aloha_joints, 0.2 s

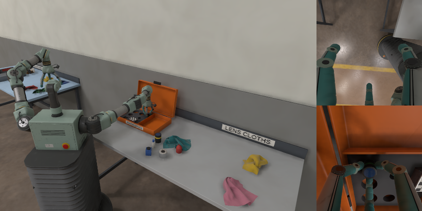R joints 98 45 -104 37 -114 108 22, 589 -532 45, 0 0 -100, -41 91 0, 30, tips 0 -23 146, 21 12 146, -19 11 146. L joints 142 29 -118 65 -104 140 -112, 493 251 375, 0 0 -100, 0 -100 0, 142, tips 0 82 147, 71 -41 147, -71 -41 147. Torso joints 246. Base. Camera -1145 -650 966, 90 1 -43, 1 -100 1
[2.472, 0.499, -2.057, 1.132, -1.823, 2.452, -1.961, 1.00, 0.000, 0.082, 0.147, 0.071, -0.041, 0.147, -0.071, -0.041, 0.147, 1.712, 0.794, -1.824, 0.644, -1.993, 1.886, 0.385, 0.21, 0.000, -0.023, 0.146, 0.021, 0.012, 0.146, -0.019, 0.011, 0.146, 0.246, 0.000, 0.000, 0.000]

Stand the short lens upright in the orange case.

[2.472, 0.498, -2.057, 1.131, -1.823, 2.452, -1.961, 1.00, 0.000, 0.082, 0.147, 0.071, -0.041, 0.147, -0.071, -0.041, 0.147, 1.709, 0.794, -1.823, 0.643, -1.992, 1.885, 0.384, 0.24, 0.000, -0.026, 0.146, 0.023, 0.014, 0.146, -0.022, 0.013, 0.146, 0.246, 0.000, 0.000, 0.001]
